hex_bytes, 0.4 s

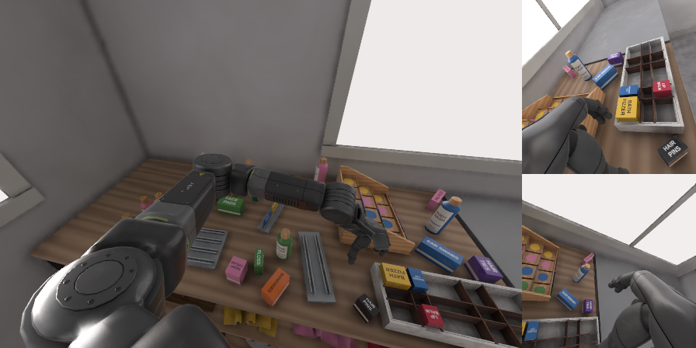R 505 194 227, 0 100 0, 67 0 74, 96, tips 15 -12 123, 23 106 124, 6 106 125, -9 40 66, -21 39 60. L 280 496 291, 6 99 -16, -95 0 -31, 77, tips 15 -1 124, 24 -93 125, 7 -92 125, -10 -41 66, -21 -39 60. Base. Head 42 36. Camera 642, -1 60 80, 100 1 0

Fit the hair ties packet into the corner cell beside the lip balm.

8068007FF800800800000800800800800800800800800800800800800800800800725A0679377C7A0B7232F800800800800800800800800800800800800800800800800800800800800
